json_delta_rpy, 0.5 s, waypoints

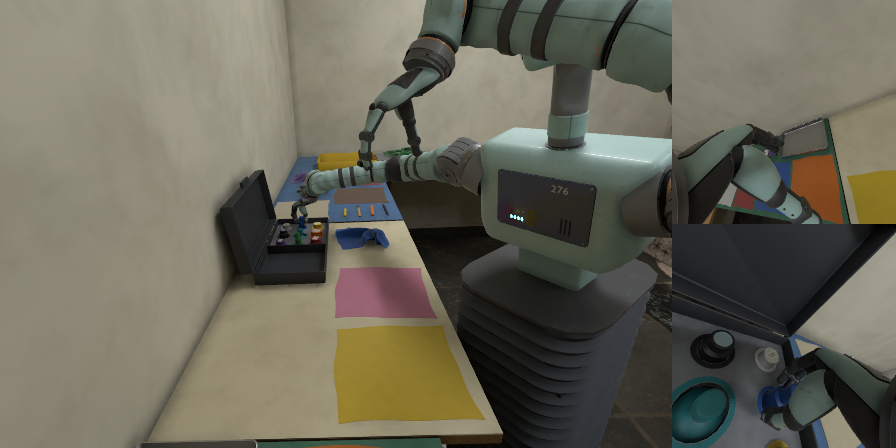R 248 -818 41, 0 0 -100, 24 -97 0, 34, tips 13 16 105, 17 62 106, 4 62 105. L 497 -39 448, 0 0 -100, -100 0 0, 81, tips 13 10 103, 18 -89 104, 3 -90 105. Base. Camera 836 326 548, -51 -77 -38, -82 56 -4

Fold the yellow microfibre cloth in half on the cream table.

{"right": {"position": {"x": 2.7, "y": 4.3, "z": 55.5}, "rotation": {"roll": 0.1, "pitch": 0.0, "yaw": 0.5}, "grip": 0.61, "thumb": {"thumb_x": 0.2, "thumb_y": -8.0, "thumb_z": 0.0}, "index": {"index_x": 0.0, "index_y": 8.0, "index_z": 0.0}, "middle": {"middle_x": 0.0, "middle_y": 7.9, "middle_z": 0.0}}, "left": {"position": {"x": 0.0, "y": -0.3, "z": 0.0}}, "base": {"forward": 0.2, "left": 0.2, "turn_left": 0.0}}
